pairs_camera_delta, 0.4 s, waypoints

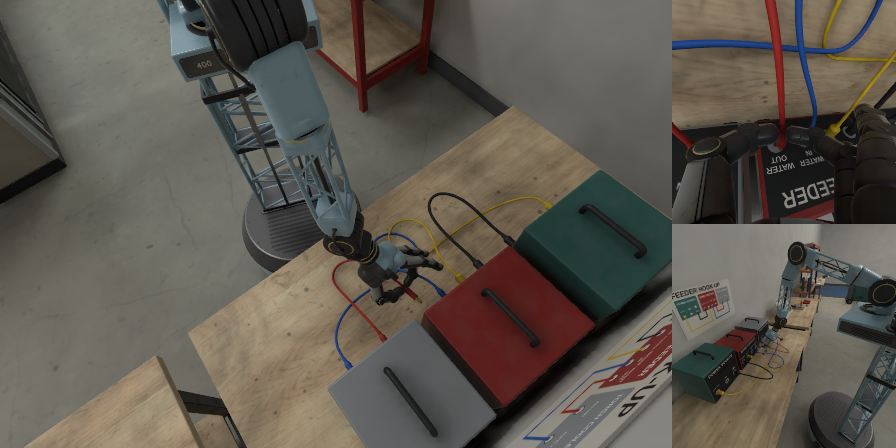R 179 163 1021, 58 53 62, 67 -75 1, 7, tips 0 -18 160, 30 100 175, 0 12 161, -30 94 176. Base. Camera 1952, -11 -46 -88

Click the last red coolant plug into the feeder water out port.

position x=+15 y=+24 z=+25 rotation rx=+0.3 ry=+1.5 rz=+2.2 grip=-7 thumb thumb_x=+0 thumb_y=+16 thumb_z=-11 index index_x=+0 index_y=+0 index_z=+0 middle middle_x=+0 middle_y=-23 middle_z=-15 ring ring_x=+0 ring_y=+0 ring_z=+0 | base forward=+0 left=+0 turn_left=+0.0
